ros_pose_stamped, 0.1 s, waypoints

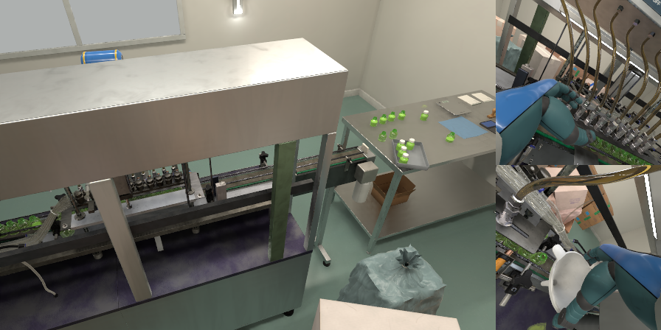R 561 -381 1172, -12 -27 -96, 96 -29 -4, 96, tips 15 -17 120, 21 106 123, 4 99 126. L 508 195 1162, 42 -87 -27, -90 -43 0, 60, tips 15 -9 124, 24 -84 125, 7 -84 125. Base. Camera 2048 179 2236, -73 25 -63, 32 95 0
right_pose: {position: {x: 0.5611, y: -0.3814, z: 1.1722}, orientation: {x: 0.792, y: 0.592, z: -0.130, w: 0.073}}
right_gripper: {position: 0.0960}
right_thumb: {thumb_x: 0.0154, thumb_y: -0.0172, thumb_z: 0.1195}
right_index: {index_x: 0.0210, index_y: 0.1058, index_z: 0.1226}
right_middle: {middle_x: 0.0043, middle_y: 0.0994, middle_z: 0.1259}
left_pose: {position: {x: 0.5083, y: 0.1947, z: 1.1616}, orientation: {x: 0.674, y: -0.424, z: 0.513, w: 0.321}}
left_gripper: {position: 0.0597}
left_thumb: {thumb_x: 0.0148, thumb_y: -0.0095, thumb_z: 0.1240}
left_index: {index_x: 0.0236, index_y: -0.0841, index_z: 0.1253}
left_middle: {middle_x: 0.0065, middle_y: -0.0842, middle_z: 0.1253}
base: {forward: 0.0000, left: 0.0000, turn_left: 0.000}

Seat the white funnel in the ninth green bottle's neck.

right_pose: {position: {x: 0.5719, y: -0.4089, z: 1.1714}, orientation: {x: 0.792, y: 0.587, z: -0.136, w: 0.095}}
right_gripper: {position: 0.0901}
right_thumb: {thumb_x: 0.0139, thumb_y: -0.0134, thumb_z: 0.1208}
right_index: {index_x: 0.0213, index_y: 0.1022, index_z: 0.1237}
right_middle: {middle_x: 0.0041, middle_y: 0.0944, middle_z: 0.1257}
left_pose: {position: {x: 0.5083, y: 0.1957, z: 1.1615}, orientation: {x: 0.671, y: -0.422, z: 0.518, w: 0.323}}
left_gripper: {position: 0.0599}
left_thumb: {thumb_x: 0.0149, thumb_y: -0.0094, thumb_z: 0.1240}
left_index: {index_x: 0.0235, index_y: -0.0843, index_z: 0.1253}
left_middle: {middle_x: 0.0065, middle_y: -0.0843, middle_z: 0.1252}
base: {forward: 0.0002, left: -0.0003, turn_left: 0.000}
